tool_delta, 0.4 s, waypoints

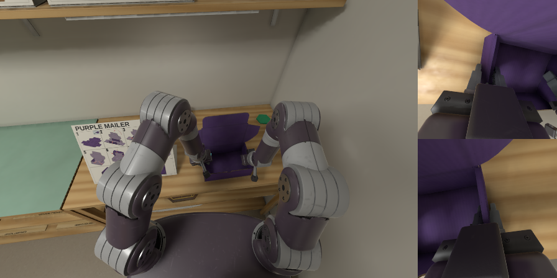R 199 736 445, -4 85 52, 99 -5 16, 15. L -23 714 408, 13 95 29, 97 -18 15, 28. Base. Head 0 52. Camera 763, 0 79 62, 100 0 0

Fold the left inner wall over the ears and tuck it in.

R497500505498502499495 L500499511491514496499
